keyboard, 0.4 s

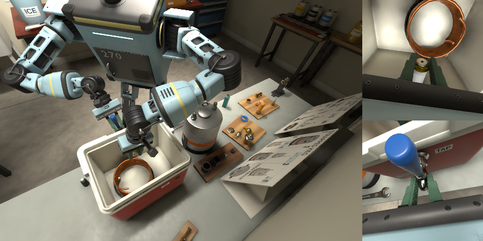R -229 624 470, 47 73 -50, -82 14 -56, 20. L -143 616 346, -17 98 1, -83 -14 -54, 28. Base. Camera 1542, 4 76 65, 100 -6 0

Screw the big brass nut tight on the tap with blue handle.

R> a1 s1 i7 l10 x20 L> r1 w1 k7 e1 j10 z17
